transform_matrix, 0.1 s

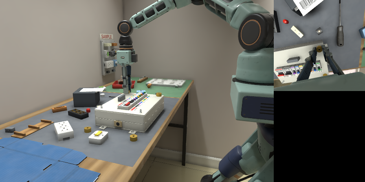R 553 -163 873, 0 1 -100, 6 -100 -1, 24. Base. Camera 157 722 1093, 35 -91 -23, -93 -36 -2
matrix: 0.998 0.062 -0.005 0.553 0.063 -0.998 0.007 -0.163 -0.004 -0.007 -1.000 0.873; gripper: 0.024
base: 0.000 0.000 0.000

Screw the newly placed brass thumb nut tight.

matrix: 0.975 -0.221 -0.003 0.553 -0.221 -0.975 0.008 -0.163 -0.004 -0.007 -1.000 0.873; gripper: 0.012
